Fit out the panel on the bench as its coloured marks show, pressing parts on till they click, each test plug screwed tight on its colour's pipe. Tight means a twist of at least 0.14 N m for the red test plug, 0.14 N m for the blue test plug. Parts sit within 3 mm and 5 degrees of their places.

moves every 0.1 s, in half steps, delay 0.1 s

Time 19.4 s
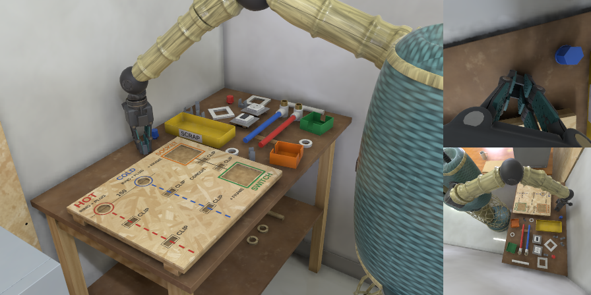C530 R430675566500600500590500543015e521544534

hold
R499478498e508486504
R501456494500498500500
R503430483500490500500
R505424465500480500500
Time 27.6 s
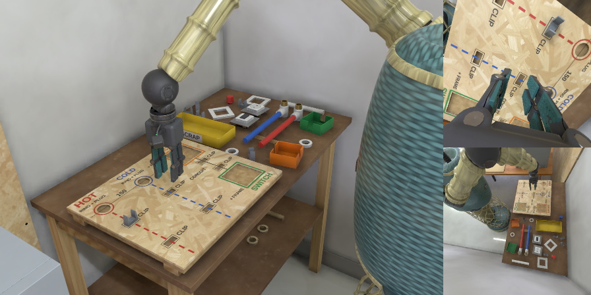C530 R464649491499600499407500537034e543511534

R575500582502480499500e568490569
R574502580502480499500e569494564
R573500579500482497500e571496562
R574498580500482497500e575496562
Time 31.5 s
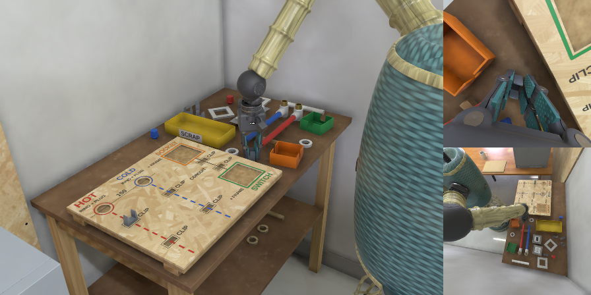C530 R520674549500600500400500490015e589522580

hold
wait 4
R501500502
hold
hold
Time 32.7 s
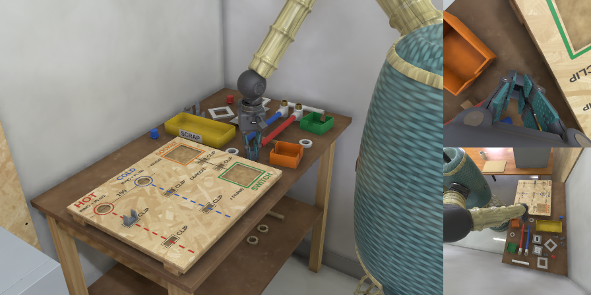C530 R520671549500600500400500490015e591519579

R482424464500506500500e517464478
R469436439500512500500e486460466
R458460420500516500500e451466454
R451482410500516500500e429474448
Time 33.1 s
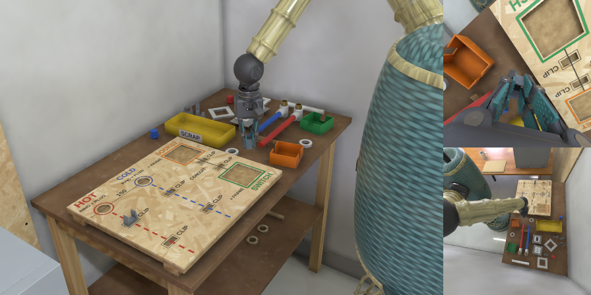C530 R516658542499600500400499495015e592513575

R450494408500518500500e420482446
R451498407498518501500
R451500407498518501500
R451500407498518501500
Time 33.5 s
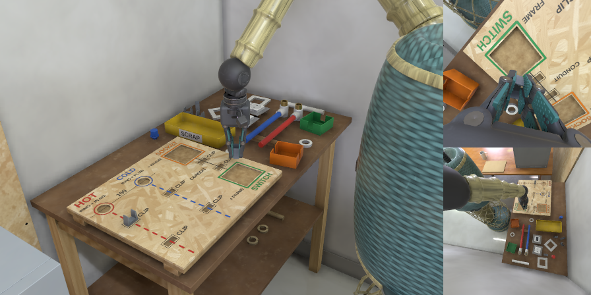C530 R506656522500600500400500508015e575508562

R449500404498518501500e427494434
R450500405498518501500e431498436
R451500407498518501500e433498432
R451500407498518501500e438500429
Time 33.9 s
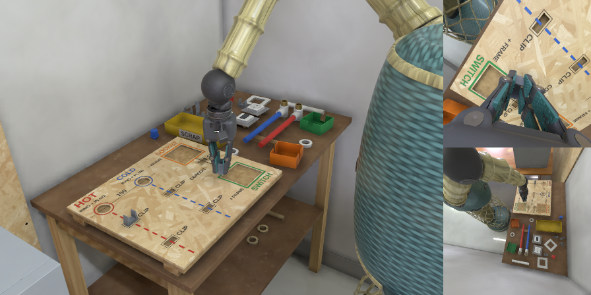C530 R494656499500600500403500524015e555506543

R450500405498518501500e442502428
R450500405498518501500e444504427
R451498407498518501500e446506428
R451500407498518501500e451508427
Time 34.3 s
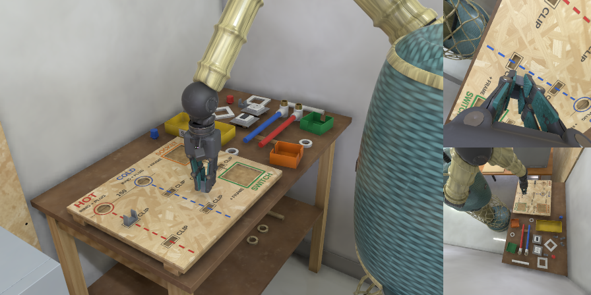C530 R485656481500600499406501535015e545506531

R451500407498516501500e454510427
R451500407500516500500e456512428
R453502409500518500500e456514428
R458510417500516503500e460518433
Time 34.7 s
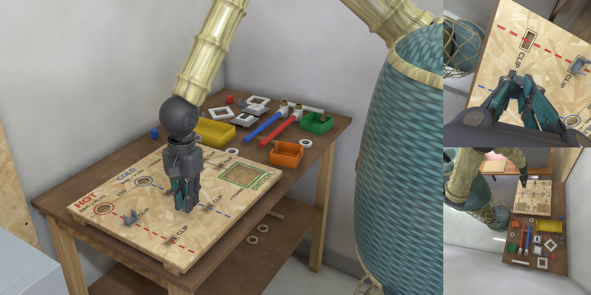C530 R474656461501600499412501547015e534508514

R463518426500514503500e465522439
R475526451498510501500e471524455
R486528473e479520473
R494518492498502501500
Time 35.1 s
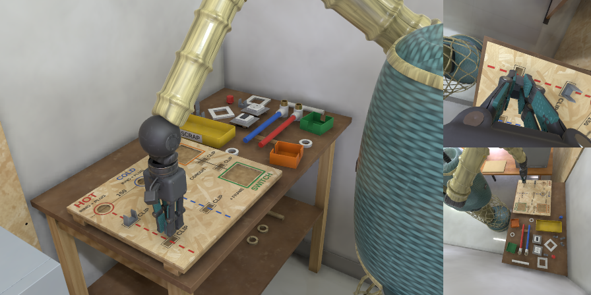C530 R466660445500600499417501557015e525514500

hold
hold
hold
hold
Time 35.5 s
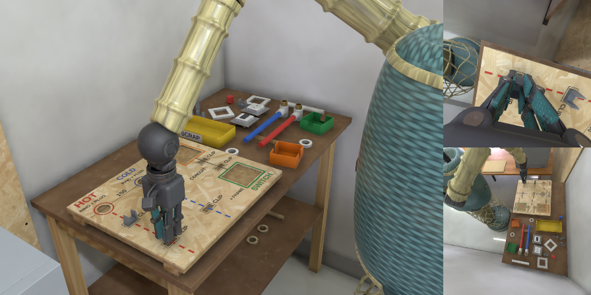C530 R466662444500600499418501557015e525515500

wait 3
R500498503
hold
R500500500
hold
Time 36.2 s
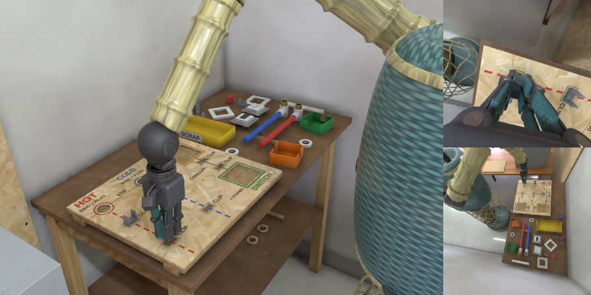C530 R466662445500600498418501557015e525515500

R500500497
hold
R502504499
R502512499
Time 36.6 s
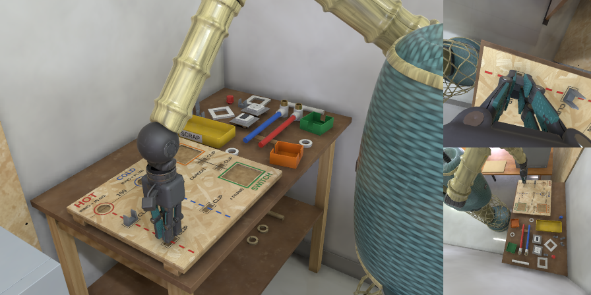C530 R466662444500600499418501557015e525515500

R500518500
R500520500
R500518500
R502524499
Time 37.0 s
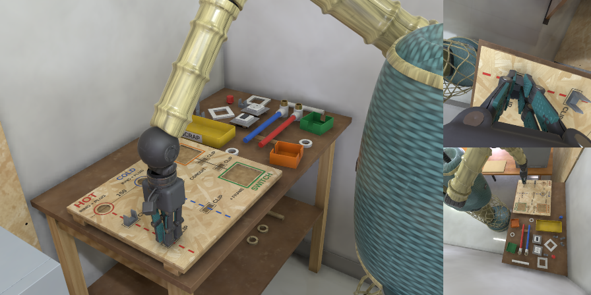C530 R466664444500600499418501557015e524516499

R500532500
R500540500
R501544502
hold
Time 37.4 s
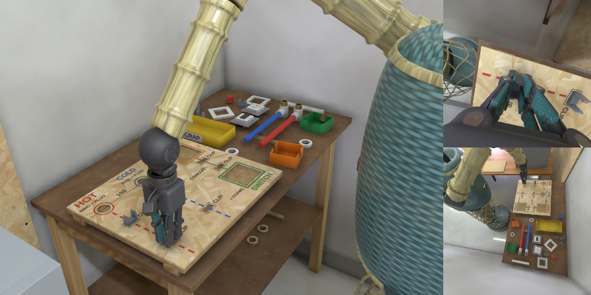C530 R466665444500600499418500557015e523516498

hold
hold
R500524500
R500510500500500500500
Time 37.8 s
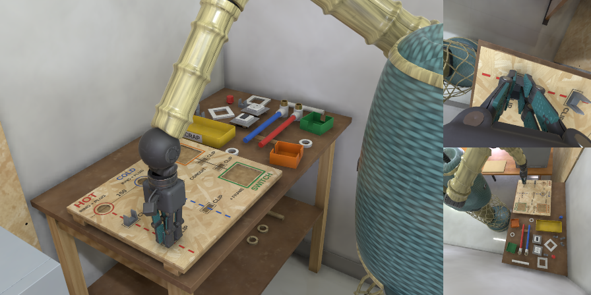C530 R466665444499600498418500557015e524516498

R500500500
R501486502
hold
R500484503
hold
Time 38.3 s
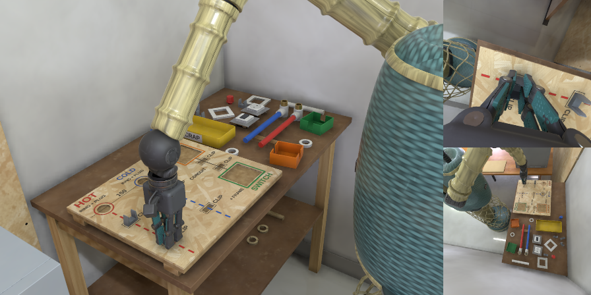C530 R466666444499600498418501557015e524516498

hold
R500484503501500502513
hold
R501486502
hold
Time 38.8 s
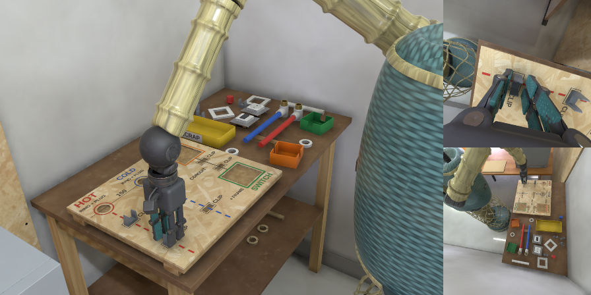C530 R466664445499600498418500557028e525515498

R499492498
R498470501
R503446518500504500500e526476530
R504432544500512500500
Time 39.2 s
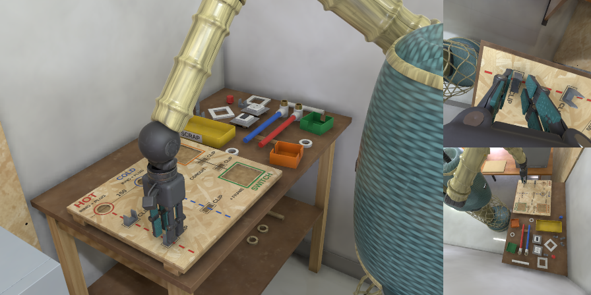C530 R466658446499600498418500558028e528512501

R504440571499518498506
R506462591499524498500
R506482606500528497500
R506494609502528499500
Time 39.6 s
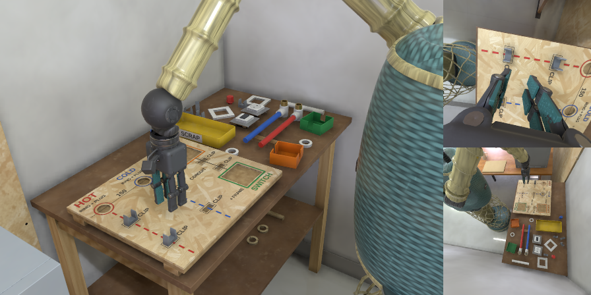C530 R467649461499600498427501569034e535506510

R506498609502528499500e531492554
R507500607502528499500e529496555
R507500607500528500500
R507500610500530500500
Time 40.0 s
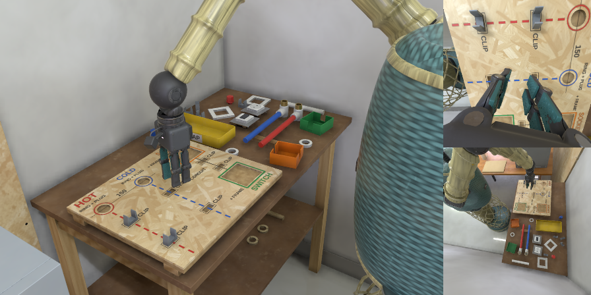C530 R468649485499600498444501583034e542504522

R506498609502530499500
R504498607502528499500
R504500607502528499500e527504545
R506500609502528499500e528506546
